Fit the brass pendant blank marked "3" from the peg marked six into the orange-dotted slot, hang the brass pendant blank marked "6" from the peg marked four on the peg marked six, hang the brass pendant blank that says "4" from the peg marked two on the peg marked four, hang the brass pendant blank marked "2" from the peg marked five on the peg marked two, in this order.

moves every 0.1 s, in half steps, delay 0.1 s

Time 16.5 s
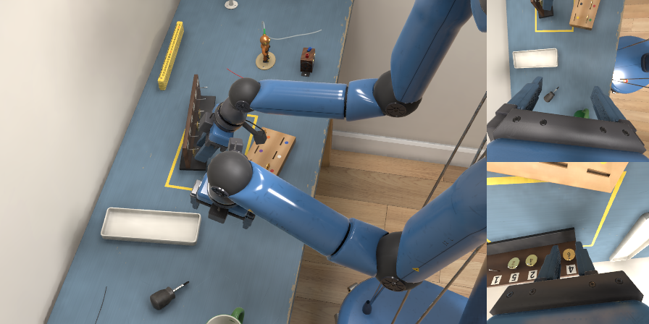C552 R457841520449586503494500400031e565776504 L476799448486594530592523469094e554772404

R491506499
hold
R500498500
R501498502500500500469
hold
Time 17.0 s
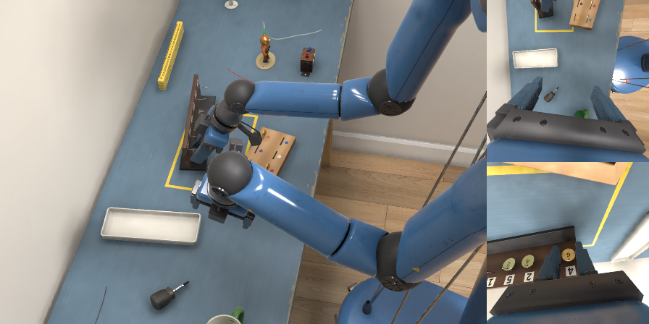C552 R455842520449586503494500400031e562775504 L476799448486594530592523469094e554772404

R500500500
hold
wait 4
R502498499
R504498500
R509496501
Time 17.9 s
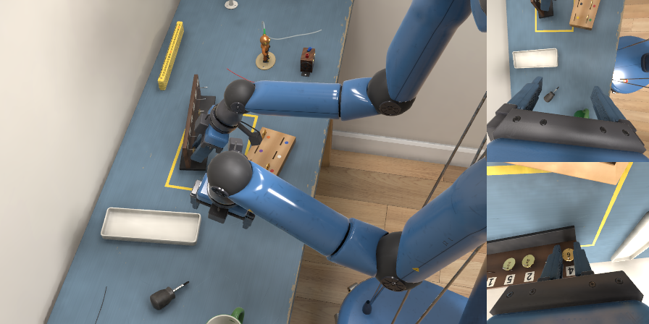C552 R455842520449586503494500400024e562776504 L476799448486594530592523469094e554772404

R513496499
R513498499
R513498499
R514496498
R516498502
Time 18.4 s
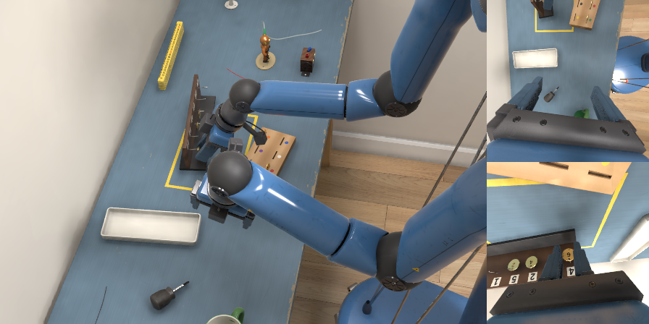C552 R458841520449586503494500400024e565776503 L476799448486594530592523469094e554772404

R518498512
R516498522502500499500
R509498535501502497500
R501500543503502497500
R493502534
